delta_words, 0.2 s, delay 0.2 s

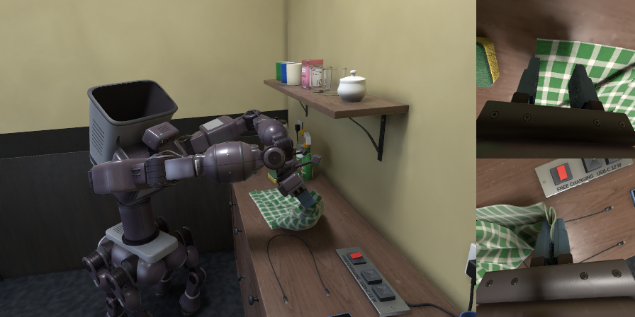R 186 451 842, 57 79 -23, -11 -20 -97, 3. L 203 574 1303, 21 98 4, 23 0 -97, 41. Camera 1509, -2 33 94, 100 6 0

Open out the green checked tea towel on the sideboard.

R up 1 tipaway 0 close 3 L right 12 down 37 away 1 tipaway 0
